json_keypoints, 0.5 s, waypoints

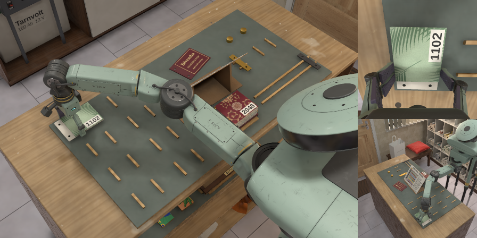R 889 185 28, 1 0 -100, -99 11 -1, 100. Base. Camera 31 569 1198, 41 -44 -80, -74 -68 -1
{"arm": {"points": [888.1, 184.4, 148.0, 948.9, 178.4, 28.6, 829.9, 191.0, 27.4]}, "base": [0.0, 0.0, 0.000]}

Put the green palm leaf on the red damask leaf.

{"arm": {"points": [831.5, 158.6, 205.6, 887.4, 153.2, 86.2, 778.4, 164.7, 85.0]}, "base": [0.1, 0.0, 0.000]}
